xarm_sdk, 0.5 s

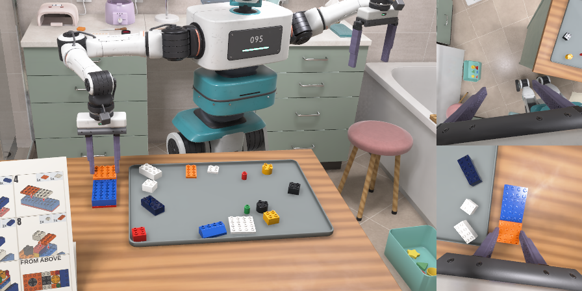R 242 -546 47, 1 -1 -100, -34 -94 0, 57. L 362 291 297, 0 0 -100, 0 -100 0, 128. Base. Camera 1511 -936 838, -75 45 -48, 49 87 5
right.set_servo_cartesian([242.5, -546.5, 46.6, 179.8, -0.5, -20.2])
right.set_gripper_position(378)
left.set_servo_cartesian([362.1, 291.0, 297.0, 179.8, -0.2, 0.0])
left.set_gripper_position(850)
base.move(0.0, 0.0, 0.0)

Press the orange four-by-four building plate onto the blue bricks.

right.set_servo_cartesian([242.1, -547.4, 37.2, 180.0, 0.0, -20.2])
right.set_gripper_position(309)
left.set_servo_cartesian([363.9, 288.4, 297.1, 180.0, 0.0, 0.0])
